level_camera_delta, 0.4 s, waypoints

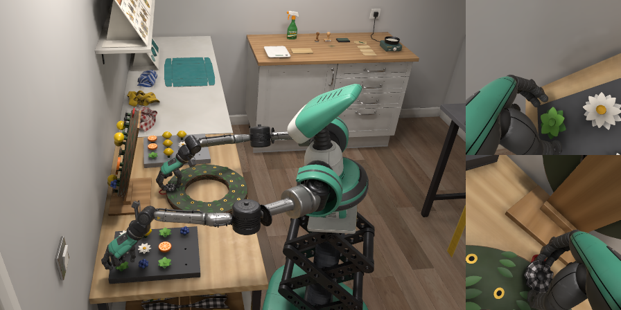R -246 1219 1570, -1 100 -1, -98 -1 -22, 43, tips 15 16 124, 24 74 125, 7 74 125, -10 42 56, -22 42 51. L -365 1208 1117, 0 100 -1, 92 1 38, 62, tips 15 -9 124, 24 -85 126, 6 -85 125, -10 -40 66, -21 -39 60. Base. Camera 1271, 1 56 83, 100 -2 0

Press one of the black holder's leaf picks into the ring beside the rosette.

R500497501500500499504t500497500i500502500m500502500r500500501l500500500 L499513500500499500466t500485500i500516500m501517500r500500500l500500500 B500500500
